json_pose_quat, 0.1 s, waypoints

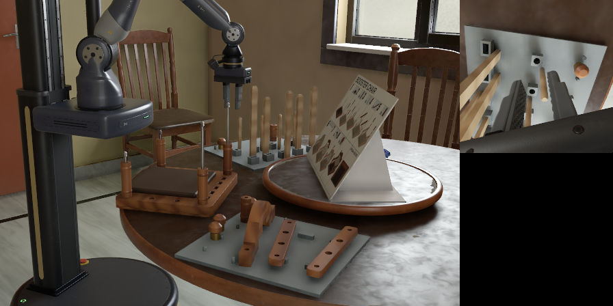R 452 162 180, 0 -1 -100, -100 10 0, 28. Base. Camera 1184 -1517 535, -39 88 -27, 91 40 1
{"arm": {"position": [0.452, 0.162, 0.180], "rotation": [0.003, 0.672, -0.741, 0.004], "gripper": 0.028}, "base": [0.000, 0.000, 0.000]}

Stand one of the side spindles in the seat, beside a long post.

{"arm": {"position": [0.457, 0.203, 0.178], "rotation": [0.000, 0.672, -0.741, 0.001]}, "base": [0.000, 0.001, 0.001]}
